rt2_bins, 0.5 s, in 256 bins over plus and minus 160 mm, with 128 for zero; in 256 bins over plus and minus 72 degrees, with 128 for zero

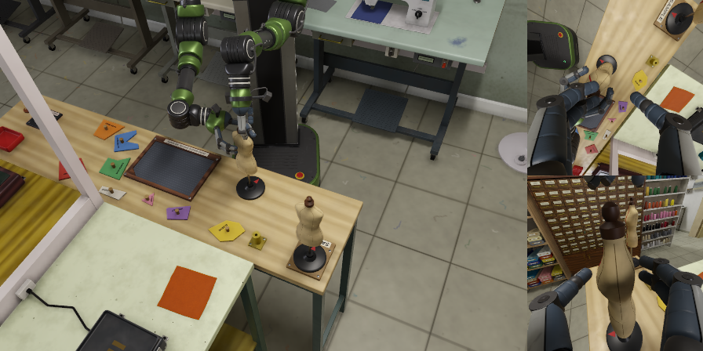R 687 -26 241, 65 74 -17, 76 -66 0, 66, tips 0 -42 145, 12 41 147, -12 41 146. L 733 -1 350, 0 1 -100, 100 -1 0, 43, tips 0 30 145, 12 -30 147, -12 -29 147. Base. Camera 1709 183 1338, -62 -10 -78, -5 100 -8

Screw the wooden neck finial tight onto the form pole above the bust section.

0 86 80 127 128 128 128 121 128 128 129 128 128 128 128 128 128 135 133 128 128 128 128 169 128 128 128 128 129 128 128 128 128 128 128 128
